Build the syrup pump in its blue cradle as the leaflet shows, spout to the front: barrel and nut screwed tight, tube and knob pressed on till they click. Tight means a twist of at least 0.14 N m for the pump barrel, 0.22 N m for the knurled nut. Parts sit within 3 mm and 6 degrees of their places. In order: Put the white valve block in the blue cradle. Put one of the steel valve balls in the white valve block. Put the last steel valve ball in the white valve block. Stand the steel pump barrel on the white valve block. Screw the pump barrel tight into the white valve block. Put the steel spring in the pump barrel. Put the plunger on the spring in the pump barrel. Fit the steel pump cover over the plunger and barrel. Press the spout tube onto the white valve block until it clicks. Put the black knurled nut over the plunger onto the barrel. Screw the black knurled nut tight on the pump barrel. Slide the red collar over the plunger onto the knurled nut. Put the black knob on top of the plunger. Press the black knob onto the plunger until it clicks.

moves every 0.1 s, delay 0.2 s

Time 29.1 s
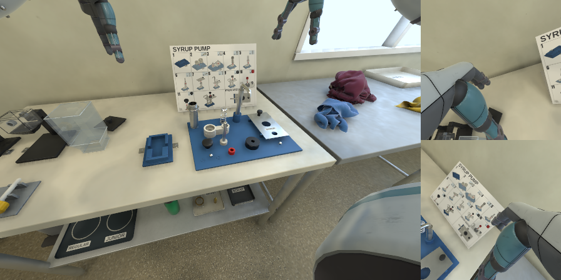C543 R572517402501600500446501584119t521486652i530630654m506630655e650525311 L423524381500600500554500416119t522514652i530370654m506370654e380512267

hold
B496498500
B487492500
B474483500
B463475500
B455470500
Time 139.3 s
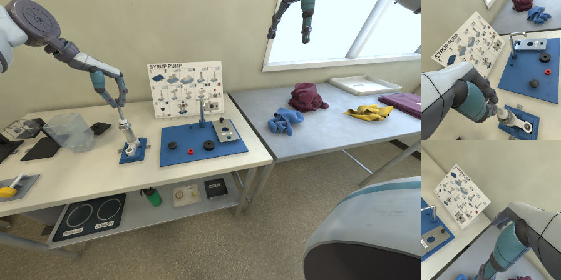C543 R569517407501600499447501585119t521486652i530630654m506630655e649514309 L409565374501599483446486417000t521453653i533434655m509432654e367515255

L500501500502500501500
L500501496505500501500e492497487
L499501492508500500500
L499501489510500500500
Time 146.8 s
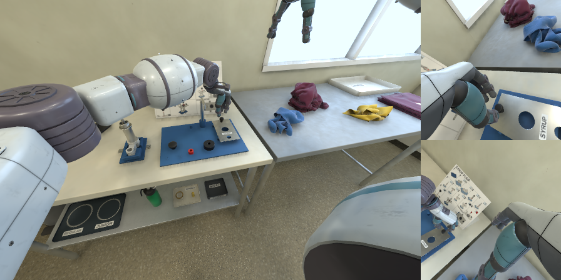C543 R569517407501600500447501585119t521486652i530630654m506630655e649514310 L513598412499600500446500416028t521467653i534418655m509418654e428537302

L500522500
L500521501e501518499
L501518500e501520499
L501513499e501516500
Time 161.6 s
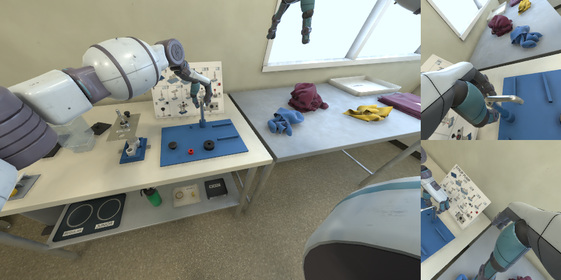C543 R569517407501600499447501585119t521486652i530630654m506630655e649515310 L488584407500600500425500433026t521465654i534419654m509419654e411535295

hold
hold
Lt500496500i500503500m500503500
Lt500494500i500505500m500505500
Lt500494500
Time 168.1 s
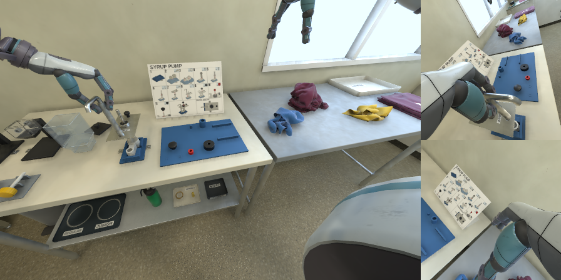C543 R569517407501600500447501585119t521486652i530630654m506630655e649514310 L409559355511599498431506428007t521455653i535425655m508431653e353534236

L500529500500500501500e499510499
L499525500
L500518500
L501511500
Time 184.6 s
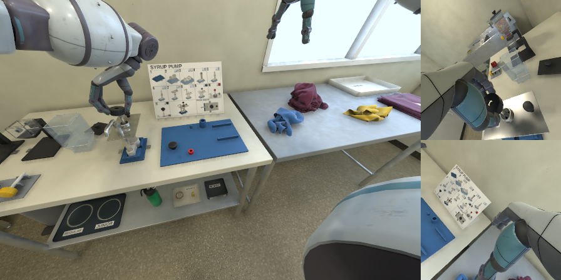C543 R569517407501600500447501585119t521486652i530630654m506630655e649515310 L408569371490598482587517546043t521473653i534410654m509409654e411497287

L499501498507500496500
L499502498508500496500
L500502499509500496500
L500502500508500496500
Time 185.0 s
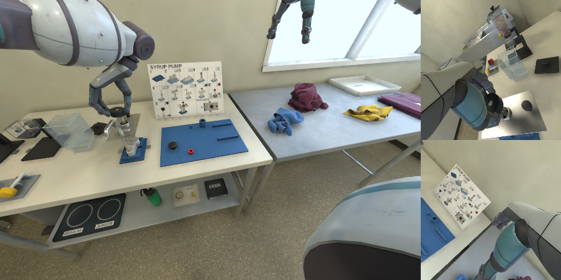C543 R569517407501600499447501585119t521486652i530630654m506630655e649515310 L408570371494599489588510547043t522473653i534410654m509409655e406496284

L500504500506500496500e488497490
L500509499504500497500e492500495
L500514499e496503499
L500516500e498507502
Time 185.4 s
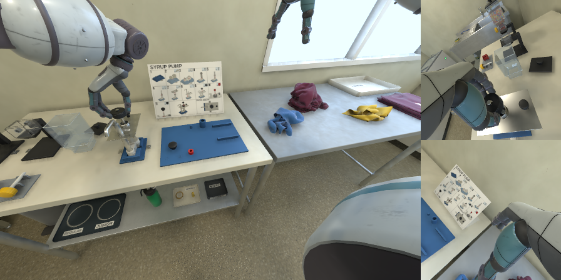C543 R569517407501600499447501585119t521486652i530630654m506630655e649515310 L408572371500600499588501547043t522473653i534410654m509409655e400495279

L500515501499500501500
L501511503494500503500
L503508505489500505500
L504505505491500504500
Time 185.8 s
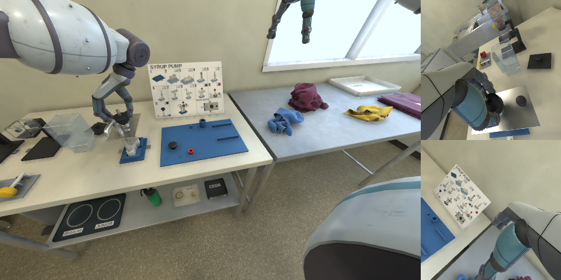C543 R569517407501600500447501585119t521486652i530630654m506630655e649515310 L408578371499600499588501547043t522473653i534410654m509409655e399497280

L502504502
L499502498500500501500
L498501497
L498500497
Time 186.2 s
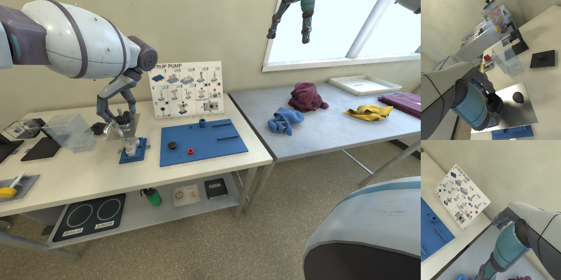C543 R569517407501600499447501585119t521486652i530630654m506630655e649514309 L409580372495599489588510547043t522473653i534410654m509409655e405501285

L499501498
L499502498501500499500
L499502498503500498500
L498502498505500498500
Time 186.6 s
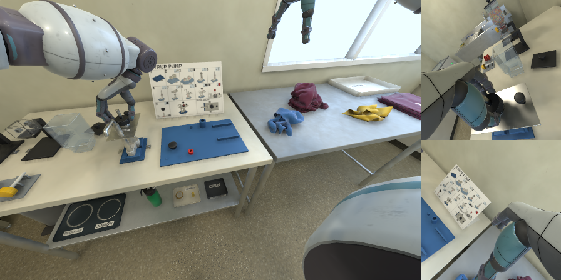C543 R569517407501600500447501585119t521486652i530630654m506630655e649514310 L408580371495599490588510547043t522473653i534410654m509409655e405501285

L499502499506500497500
L500503500506500497500
L500503500505500498500
L500503500
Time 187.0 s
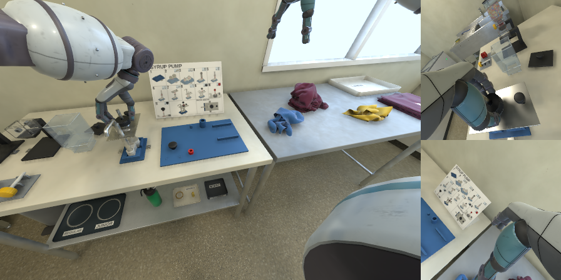C543 R569517407501600500447501585119t521486652i530630654m506630655e649515310 L409581371498600497588503547043t522473653i534410654m509409655e401500282

L500502500
hold
hold
hold
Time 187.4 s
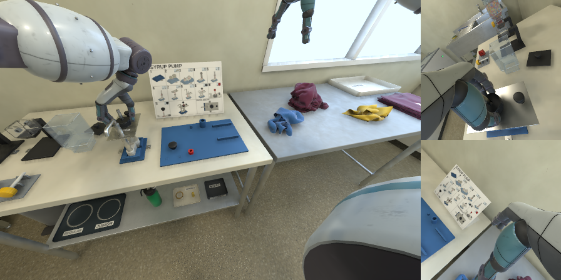C543 R569517407501600500447501585119t521486652i530630654m506630655e649515310 L408582371500600500588500547043t522473653i534410654m509409655e398500280

L499500500500520500500t502483496i498508499m499508497e491488488
L499500500500540500500
L499500498500550500500t502485497i499507499e469483467
L498500498500551499500m500507498e466487464
L498500499501551499500e464490460
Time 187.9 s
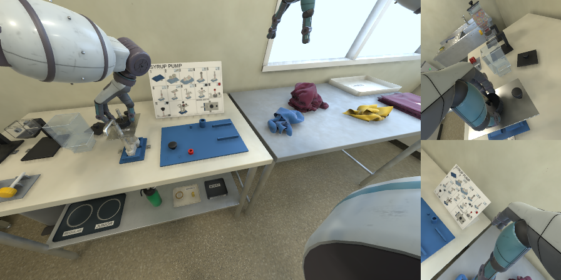C543 R569517407501600499447501585119t521486652i530630654m506630655e649514309 L408582371499600500598501522043t522473653i533409654m508409654e394496276

L499501500501550499500
L499501500501550499500e462505459
L498500500501547499500
L498500500501531499500
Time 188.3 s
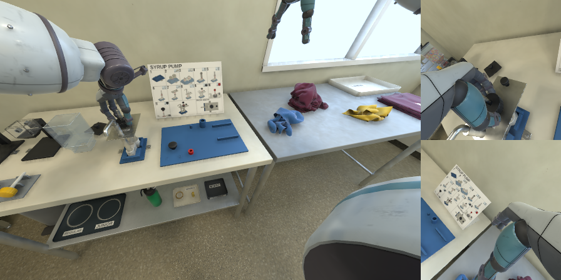C543 R569517407501600500447501585119t521486652i530630654m506630655e649515310 L408582371499600499587500451043t523473653i534409654m508409654e380493261

Lt500486497
hold
hold
L500500501500500500500
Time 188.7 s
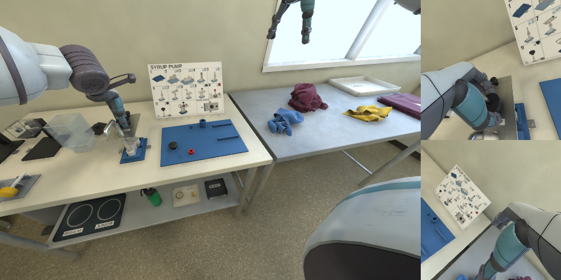C543 R569517407501600500447501585119t521486652i530630654m506630655e650515310 L408583371500600500557500418043t523473653i534409654m508409654e371496251

hold
Lt500489498i499505499m500505499
Lt500496500i500502500m500502500
L500500500500499500500t500501500i500499500m500499500
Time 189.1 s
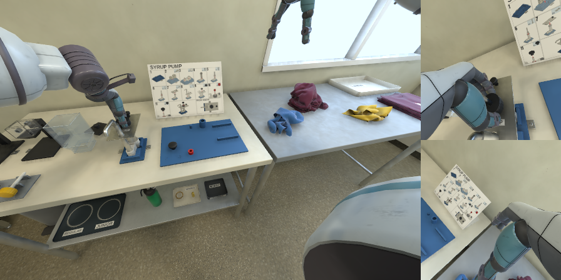C543 R569517407501600500447501585119t521486652i530630654m506630655e649515310 L408583371500600500557500418044t522474653i534410654m508409654e370496251

L500500500500497500500e504496503
L500501500500492500500i500499500m500499500e507494506
L500501500500475500500t500500499i500499500m500499500
L500500500500457500500t500502500i500496500m500497500e530492533
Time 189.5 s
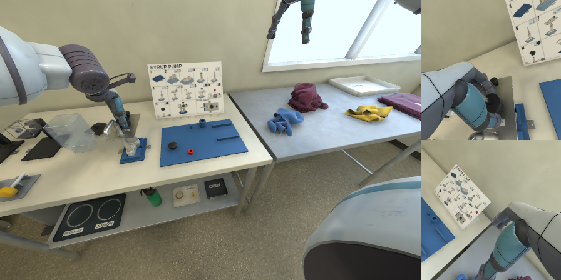C543 R569517407501600500447501585119t521486652i530630654m506630655e649515310 L408583371500600500559500420047t522476653i534409654m508408654e372495252

L502500501500447501500t500503500i500495500
L502499502499445501500t501503500i500497500e541501545
L502500502499445501500t501502500i499500500m500499500
L501500501499446501500t500501500i500501500e539512541
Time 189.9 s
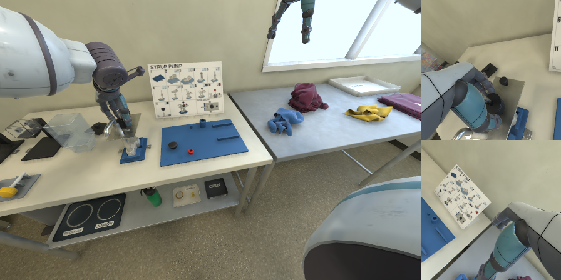C543 R569517407501600500447501585119t521486652i530630654m506630655e649514310 L408582371501600501591499459052t522478653i534405655m508406655e381493262

L501501501498446501500
L501499501498446501500t499500500e533523534
L501501501498446501500
L500501501499449500500e529519527
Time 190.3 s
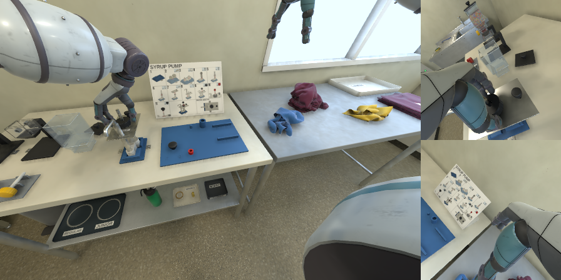C543 R569517407501600499447501585119t521486652i530630654m506630655e649514310 L408582371501600501593499536054t522480653i534405655m508405655e395498278

L500501501499467500500
hold
hold
hold
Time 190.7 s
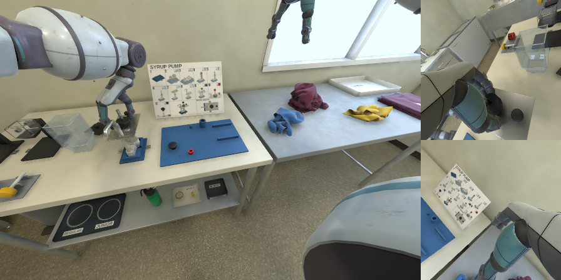C543 R569517407501600499447501585119t521486652i530630654m506630655e649515309 L408583372500600500549500587055t522480653i534405655m508405655e406507287

L500500500
hold
Lt500496500i500503500m501504500
L500500500500501500500t500495500i500505500m501505500
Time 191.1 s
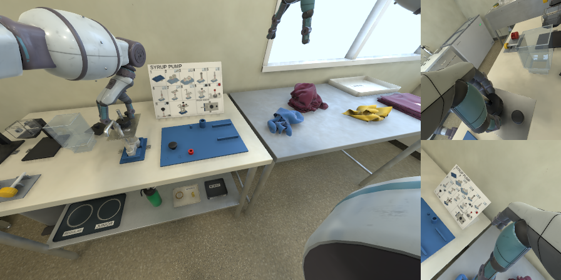C543 R569517407501600500447501585119t521486652i530630654m506630655e649515310 L408583372500600500550500587055t522480653i534405655m508405655e406507288

L500500500500505500500t500495500i500505500m500505500e501494498
L500500500500510500500t500496500i500505500m500499500
L500500500500521500500t500501500i500499500
L500501500500537500500t500496499i499502499m500503499e487479485
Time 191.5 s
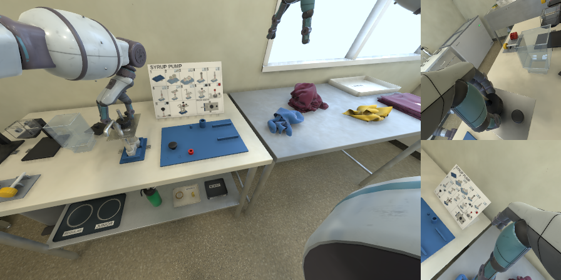C543 R569517407501600499447501585119t521486652i530630654m506630655e649515310 L408582372500600500554500584047t522476653i534409655m509408655e406505287

L500500499500548500500t500491498i499505499m500507498
L500499498501552500500t500486498i499508499m500509498e474473471
L500500499501552499500e464486467
L500499499501552499500t500487498
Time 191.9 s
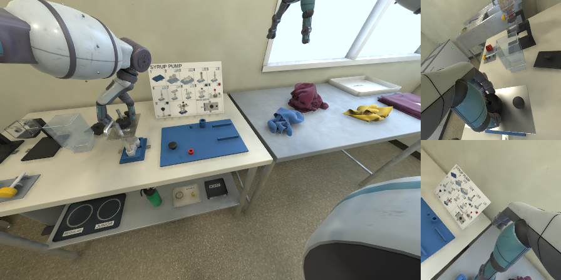C543 R569517407501600499447501585119t521486652i530630654m506630655e649515310 L408583371500600499590501543044t522474653i533409654m509409654e398495278

L499500499501552499500m500508498
L499500499501552500500
L499499499501552499500m500507498e460503458
L499500499501552499500
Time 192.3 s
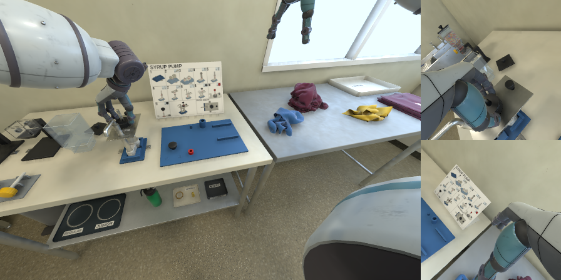C543 R569517407501600499447501585119t521486652i530630654m506630655e649515310 L408583371500600499598500478043t522474653i534410654m509409654e386494268

L498499500501541499500e470508466
L498499500501520499500
L499499501501505499500
hold
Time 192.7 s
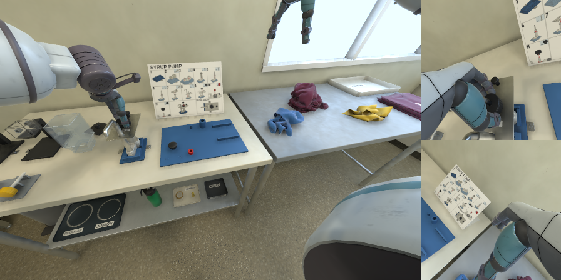C543 R569517407501600500447501585119t521486652i530630654m506630655e650515310 L408583371499600499557500418043t522474653i534410654m509410654e371496252

hold
hold
hold
Lt500494499i500503499m500503499
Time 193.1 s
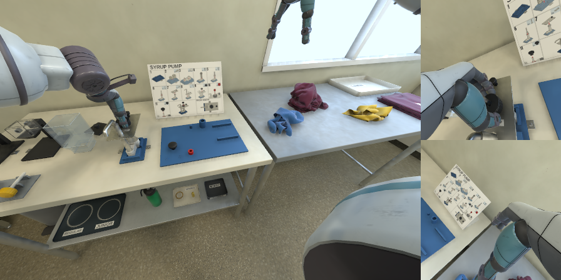C543 R569517407501600499447501585119t521486652i530630654m506630655e649515310 L408583371499600500556500417043t522474653i534410654m509410654e370496251

L500500500500499500500t500501500i500499500m500499500
L500500500500497500500
L500500500500492500500m500499500
L500500500500475500500t500500499i500499500m500499500e517494519
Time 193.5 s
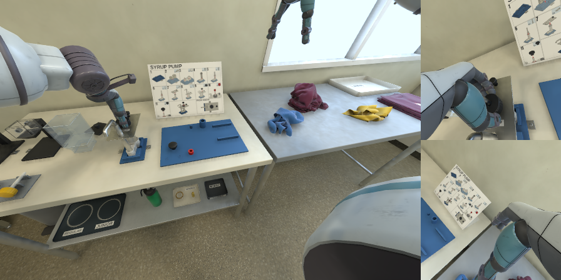C543 R569517407501600500447501585119t521486652i530630654m506630655e649515310 L408583371500600500557500418045t522475653i534410654m509409654e371496251

L500500500500457500500t500501500i500498500m500498500
L502500501499447501500t501503500i500496500m500496500e539494542
L502500502499445501500m500497500
L502500502499445501500t501502500e541506543
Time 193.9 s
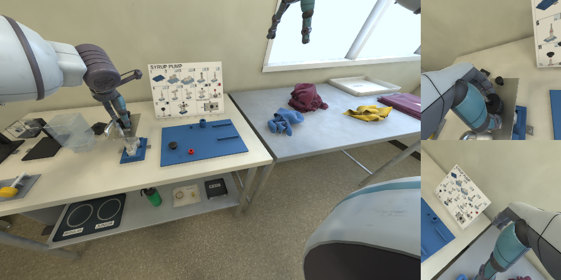C543 R569517407501600500447501585119t521486652i530630654m506630655e649514310 L408583371501600501581500442049t522478653i534408655m509408654e377495258

L501501501499446501500t500501500
L501500500498446501500t499500500e536519538
L501500500498445501500
L501500501499445501500e530526531
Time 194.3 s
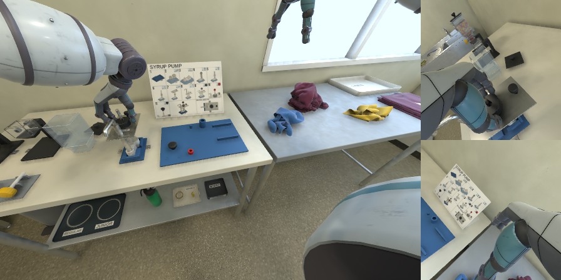C543 R569517407501600499447501585119t521486652i530630654m506630655e649514309 L408582371501600501599499517054t523480653i534405655m509405655e392497274

L501502501499449500500e529518525
L500501501499468500500
L500499500499488500500
Le503499501
